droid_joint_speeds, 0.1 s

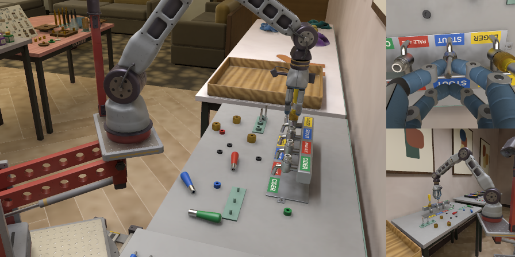R joints 24 29 95 0 56 -77, 836 -232 182, 0 0 -100, 60 80 0, 3, tips 18 -11 146, 18 8 146, -18 3 146, -18 -8 146. Torso joints 316. Base. Camera 129 -1254 700, 29 85 -45, 95 -31 2

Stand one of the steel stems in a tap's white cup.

[0.03, 0.11, -0.19, 0.00, 0.08, -0.03, 1.00, 0.000, 0.000, 0.000, 0.000, 0.000, 0.000, 0.000, 0.000, 0.000, 0.000, 0.000, 0.000, 0.000, 0.000, 0.000, 0.00]
